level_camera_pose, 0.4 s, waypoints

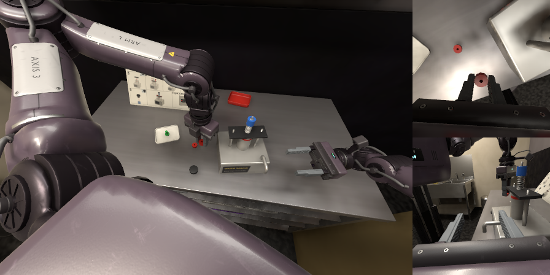R 279 423 214, -100 4 -5, -5 0 100, 64. L -16 461 321, 0 100 0, 80 -1 -60, 24. Base. Camera 605, 0 81 59, 100 0 0
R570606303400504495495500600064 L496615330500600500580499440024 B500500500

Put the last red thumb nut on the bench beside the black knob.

L481638330500600500585500448016
